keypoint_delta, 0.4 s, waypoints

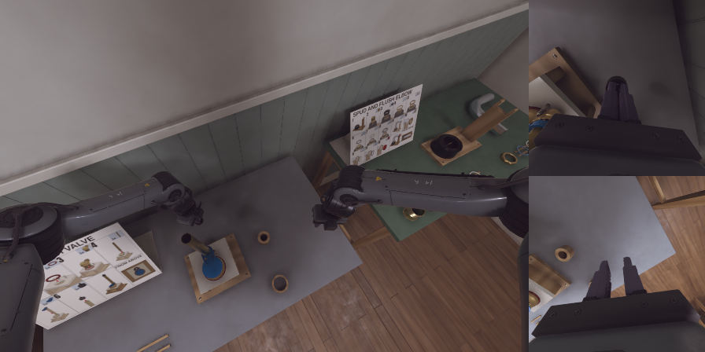R 200 741 207, -1 100 1, 100 1 -3, 24. L -271 844 253, 0 100 1, 22 -1 97, 7. Base. Head 0 62. Camera 959, 0 88 47, 100 0 0

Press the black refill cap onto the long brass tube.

R500500500 L505401488510499486493499511 B500500500
